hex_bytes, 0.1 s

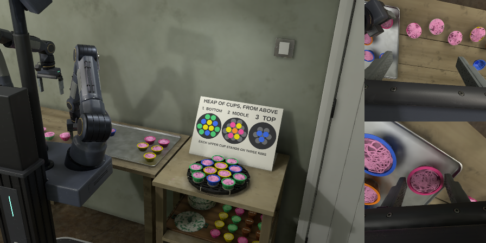R -522 860 1680, -4 99 17, -97 0 -25, 65. L -663 614 1746, 0 100 0, -95 0 30, 110. Base. Camera 1644, 1 41 91, 100 -2 0

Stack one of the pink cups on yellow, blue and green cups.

8008008008008008007E7800800800800800800000800800800
